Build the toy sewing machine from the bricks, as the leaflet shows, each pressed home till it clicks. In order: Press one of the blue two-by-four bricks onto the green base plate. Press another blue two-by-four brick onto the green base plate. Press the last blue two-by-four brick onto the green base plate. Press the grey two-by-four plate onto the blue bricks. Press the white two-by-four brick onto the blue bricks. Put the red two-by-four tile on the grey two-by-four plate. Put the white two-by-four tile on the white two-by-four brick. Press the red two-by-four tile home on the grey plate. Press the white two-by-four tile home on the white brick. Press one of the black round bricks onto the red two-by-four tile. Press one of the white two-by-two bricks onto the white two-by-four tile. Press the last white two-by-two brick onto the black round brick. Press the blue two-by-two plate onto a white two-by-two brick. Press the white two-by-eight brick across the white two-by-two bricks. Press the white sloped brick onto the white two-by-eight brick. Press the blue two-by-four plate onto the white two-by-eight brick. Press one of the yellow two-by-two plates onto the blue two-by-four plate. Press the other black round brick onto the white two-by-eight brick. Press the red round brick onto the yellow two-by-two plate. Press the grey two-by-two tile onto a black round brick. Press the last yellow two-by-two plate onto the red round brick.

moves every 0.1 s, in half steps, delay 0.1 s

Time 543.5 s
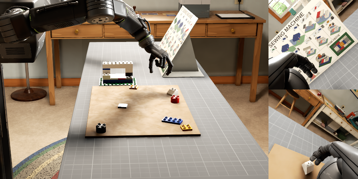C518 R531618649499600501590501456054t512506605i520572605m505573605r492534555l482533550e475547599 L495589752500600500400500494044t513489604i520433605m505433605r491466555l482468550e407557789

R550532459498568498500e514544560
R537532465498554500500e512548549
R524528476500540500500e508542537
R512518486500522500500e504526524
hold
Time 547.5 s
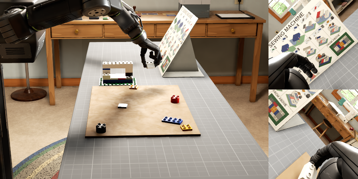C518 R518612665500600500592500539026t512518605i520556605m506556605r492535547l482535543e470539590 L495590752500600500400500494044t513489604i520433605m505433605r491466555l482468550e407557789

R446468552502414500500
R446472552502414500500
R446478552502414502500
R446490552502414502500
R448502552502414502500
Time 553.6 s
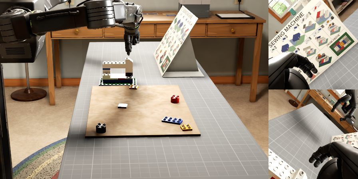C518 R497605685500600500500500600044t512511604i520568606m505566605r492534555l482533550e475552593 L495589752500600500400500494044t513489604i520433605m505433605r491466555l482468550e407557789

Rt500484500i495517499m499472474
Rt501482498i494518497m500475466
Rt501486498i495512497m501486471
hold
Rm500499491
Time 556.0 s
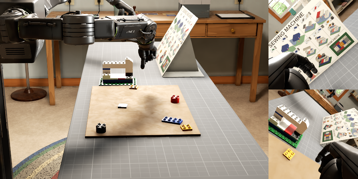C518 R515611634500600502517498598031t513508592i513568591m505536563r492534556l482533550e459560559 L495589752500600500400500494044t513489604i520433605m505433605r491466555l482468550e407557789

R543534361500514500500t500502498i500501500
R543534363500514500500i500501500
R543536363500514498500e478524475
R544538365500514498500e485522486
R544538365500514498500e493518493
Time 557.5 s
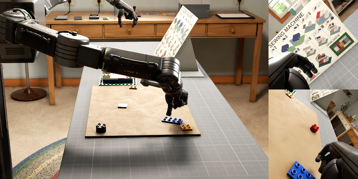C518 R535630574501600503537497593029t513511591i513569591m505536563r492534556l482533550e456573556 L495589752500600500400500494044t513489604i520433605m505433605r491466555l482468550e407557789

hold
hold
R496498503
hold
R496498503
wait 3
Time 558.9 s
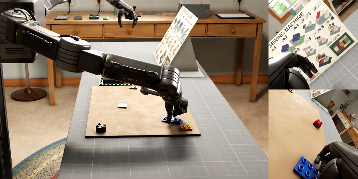C518 R535638574501600504539496592021t514516591i514562591m505536563r492534556l482533550e457577558 L495589752500600500400500494044t513489604i520433605m505433605r491466555l482468550e407557789

Ri500495500
Rt501503500i501495500
Rt500499500i500499500
Rt500503499i500497498m501500498r500500498l500500499
Rt500504499i501496498m501500497l501500498
Rr500500497
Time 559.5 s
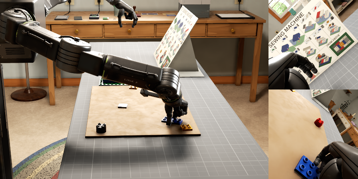C518 R535639574501600504539496592017t514518590i514558591m505536561r492534554l482533549e457577558 L495589752500600500400500494044t513489604i520433605m505433605r491466555l482468550e407557789

Rt500505499i501494499m500500497l501500498
Rm500500497r500500498l500500498
Rr500500498l500500498
Rm500500497r500500498l500500498
hold
Rm500500497r500500498l500500498
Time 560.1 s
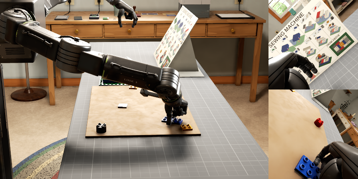C518 R535638574501600504539496592016t514518591i514558592m506536556r492533551l482533546e457577558 L495589752500600500400500494044t513489604i520433605m505433605r491466555l482468550e407557789

R498494500
R498486500
R498470500m500501499r500501498l500501499
R495458505
R485448529500498500500
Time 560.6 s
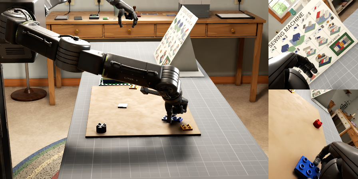C518 R535635575501600504539496592016t514519591i514558592m506537554r492534548l482534544e456575556 L495589752500600500400500494044t513489604i520433605m505433605r491466555l482468550e407557789

R471446558500494502500e477464473
R459446592500490502500
R447448615501486504500i501494497m500501499r499501499l500501499
R441452628503486504500
R439454630503484504500e497474494
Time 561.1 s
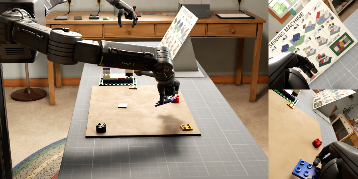C518 R528625591500600503533497594016t514519591i514558592m506538553r492535547l482535543e452569551 L495589752500600500400500494044t513489604i520433605m505433605r491466555l482468550e407557789

R439458632503484504500e505474503
R439460632503484504500e512474512
R438460634503484504500
R438462634503484504500
R438462634503484504500
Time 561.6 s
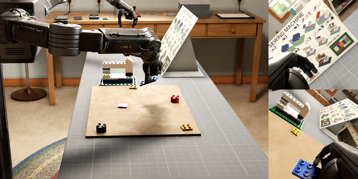C518 R515616619498600504523497597017t514519591i514558592m506538553r491535547l482535543e452564552 L495589752500600500400500494044t513489604i520433605m505433605r491466555l482468550e407557789

R440464634503484504500e540474544
R440464634503484504500
R440466634503486504500
R438468634501486504500
R438470634503486504500e550472581
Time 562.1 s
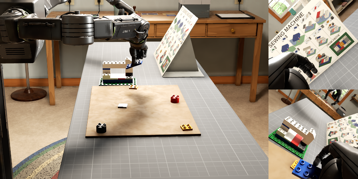C518 R502608648495600504512496599017t514519591i514558592m506538553r491535547l482535543e461558561 L495589752500600500400500494044t513489604i520433605m505433605r491466555l482468550e407557789

R437474632503484504500
R439480632503484504500
R442494626500486502500
R448508612500488502500e534492592
R463526577502492502500
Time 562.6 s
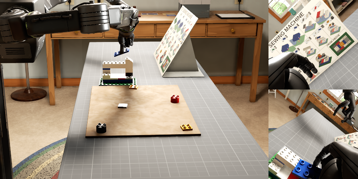C518 R488605680491600503499497600017t514519591i514558592m506538553r491535547l482535543e472553584 L495590752500600500400500494044t513489604i520433605m505433605r491466555l482468550e407557789

R478534540
R490528512
R496514501
hold
hold
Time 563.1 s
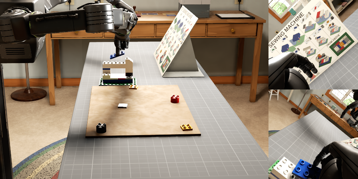C518 R485610685491599504498496600017t514519591i514558592m506538553r491535547l482535543e474555589 L495589752500600500400500494044t513489604i520433605m505433605r491466555l482468550e407557789

hold
hold
hold
R499498494
hold
hold
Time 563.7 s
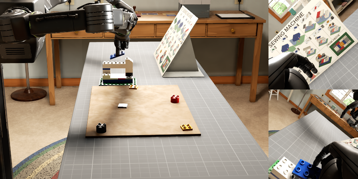C518 R486610685491600504498496600017t514519591i514558592m506538553r491535547l482535543e474555589 L495590752500600500400500494044t513489604i520433605m505433605r491466555l482468550e407557789

hold
R500504498500498512500
R502512498497498521500
R502528498497500521500
R500540500
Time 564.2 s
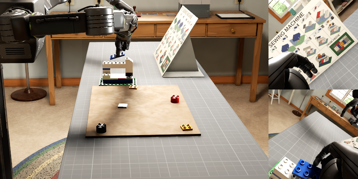C518 R486611685484599503497496600017t514519591i514558592m506538553r491535547l482535543e474557589 L495589752500600500400500494044t513489604i520433605m505433605r491466555l482468550e407557789

R500536500
R502522500
R502508498
R501502496
R499502494
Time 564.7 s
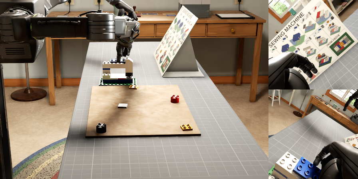C518 R486616685481598503498497600017t514519591i514558592m506538553r491535547l482535543e475562591 L495589752500600500400500494044t513489604i520433605m505433605r491466555l482468550e407557789

R499502492
R499502494
R498502498
hold
hold
hold
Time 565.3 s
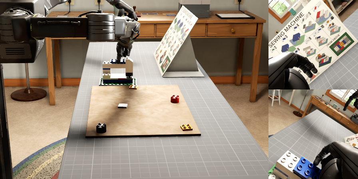C518 R486616684481598503498497600017t514519591i514558592m506538553r491535547l482535543e475562590 L495589752500600500400500494044t513489604i520433605m505433605r491466555l482468550e407557789

R498502498502500489500t500508497i502488495m500499501r500501501l500500501e500488500
R496502499503500479500t500515494i503482491
R496504499501500471500t501519492i504479489
R496506499501500469500t501520492
R495514497501502471500t501521491i504478488r500500499l501500499
R495522497502502473500m500501499
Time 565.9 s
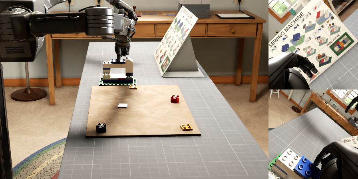C518 R486617685497600504497496600016t514519591i514558591m506537553r491536548l481535544e475556589 L495589752500600500400500494044t513489604i520433605m505433605r491466555l482468550e407556789

R497528496e499486506
R496528499
R496526499493498497500
R496526499490498500500
hold
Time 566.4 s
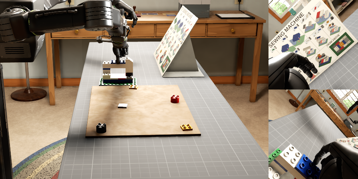C518 R487618685507600504498496600017t514519590i516559590m506538553r491536547l482535543e474553590 L495589752500600500400500494044t513489604i520433605m505433605r491466555l482468550e407557789

R497520496498498500500t502520493i501479491
hold
hold
hold
R496504499t501514497i499481492
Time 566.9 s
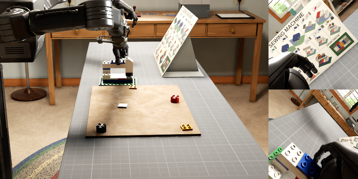C518 R487619685507600502498498600015t514520588i518559591m506538553r491536547l482535543e474553591 L495589752500600500400500494044t513489604i520433605m505433605r491466555l482468550e407557789

R496492499t500505499i499494498
R498488498t501499500i501500500
R498486498t501498500i504501500
R497488496t500497500i502501499
R495488497t500497500i501502499
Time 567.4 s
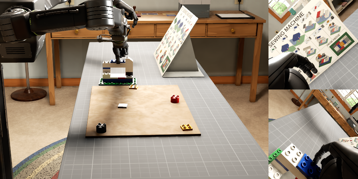C518 R486617685506600502497499600018t514518589i518560592m506538553r491536547l482535543e474552591 L495590752500600500400500494044t513489604i520433605m505433605r491466555l482468550e407557789

R498482498t499495500i500506500m500499501r500499501l500499501
R498472498t498493501i498508501m500499505r500498503
R500454498t499494501i497506501r500499505l500499503
R503440493500502500500m500500505r500499504l500499503e490472490
R521438466500508502500i497501499m500500505l500499505e484476466
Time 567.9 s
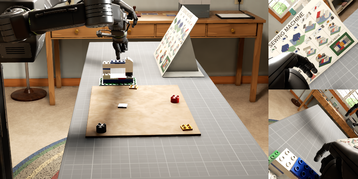C518 R487610684507600502498499600029t513511590i515568592m506537557r492534551l482534545e473549589 L495590752500600500400500494044t513489604i520433605m505433605r491466555l482468550e407557789

R543448434503516506500t500499500r500500502e478488443
R561476406503522508500m500499503l501500503
R568510397503526508500i499500500m500500502r500500502
R561550406503524508500r500500502
R550582424501520506500l500500501
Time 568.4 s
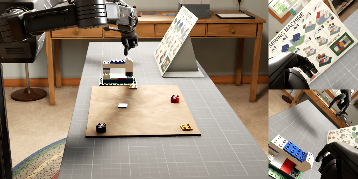C518 R497606669503600503511497599029t513510591i513568591m506537562r492534554l482533549e469549578 L495589752500600500400500494044t513489604i520433605m505433605r491466555l482468550e407557789

R530604452501512504500e499554480
R512608478r500500501
R501592492
R498568498
R498538498
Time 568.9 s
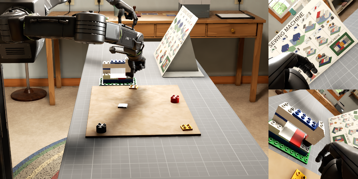C518 R503628661500600504518496598030t513510591i513568591m506537562r492534555l482533550e469561573 L495589752500600500400500494044t513489604i520433605m505433605r491466555l482468550e407557789

hold
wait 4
R498498500
hold
hold
hold
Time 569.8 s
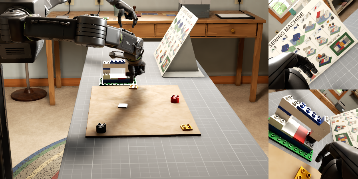C518 R503630661501600503518497598030t513510591i513568591m506537562r492534555l482533550e469562574 L495589752500600500400500494044t513489604i520433605m505433605r491466555l482468550e407557789

R498526500t500502500i500497500
R498548500500498500500t501505500i501495500
R498554500
R498540498t501505500i501495500e503522508
R498522498i500495500e503510508
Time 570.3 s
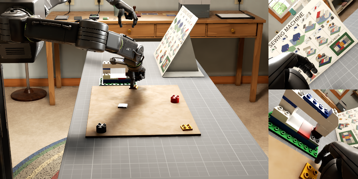C518 R503637662500600503517497598023t514514591i514564591m506537562r492534555l482533550e470566575 L495589752500600500400500494044t513489604i520433605m505433605r491466555l482468550e407557789

Ri500495500e503498506
Rt500501500i500495501
Rt500502500i500495500
Rt500499500i500499500
Rt500502499i501498498m500500499r500500499l500500499
Rt500504499i501496498m500500497r500500497l500500498
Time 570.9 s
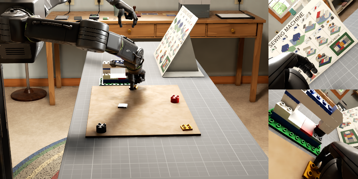C518 R503639662500600503517497598018t514516590i514558592m506537562r492534555l482533550e470567576 L495589752500600500400500494044t513489604i520433605m505433605r491466555l482468550e407557789

Rl501500498
Rt500505500i500495499m500500497l501500498
Rt500504499m500500497r500500498l501501498
Rr500500498
Ri501494498m500500497r500500498l500500498
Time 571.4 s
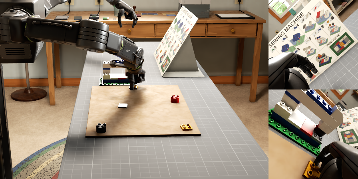C518 R503639662500600503517497598017t514518591i514558591m506537558r492534552l483533547e470567576 L495589752500600500400500494044t513489604i520433605m505433605r491466555l482468550e407557789

hold
Rm500500498r500500498l500500498
R498494498m500500498r500500498
R498486498
R500474498m500500498r500501498l500501498
R498460498
